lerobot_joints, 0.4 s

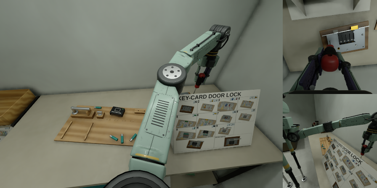R joints 18 105 86 38 -97 -105 129, 758 -418 983, 0 0 -100, 12 99 0, 30. Torso joints 618. Base. Camera 239 -9 1355, 74 -8 -66, -10 -99 0
{"j1.pos": 18.4, "j2.pos": 105.5, "j3.pos": 86.3, "j4.pos": 37.8, "j5.pos": -97.0, "j6.pos": -104.5, "j7.pos": 129.2, "grip.pos": 25, "t1.pos": 617.9, "forward.pos": 0.0, "left.pos": 0.0, "turn_left.pos": 0.0}

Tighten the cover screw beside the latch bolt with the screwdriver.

{"j1.pos": 17.5, "j2.pos": 105.8, "j3.pos": 85.7, "j4.pos": 39.5, "j5.pos": -96.8, "j6.pos": -104.6, "j7.pos": 120.6, "grip.pos": 18, "t1.pos": 617.8, "forward.pos": 0.0, "left.pos": 0.2, "turn_left.pos": 0.0}
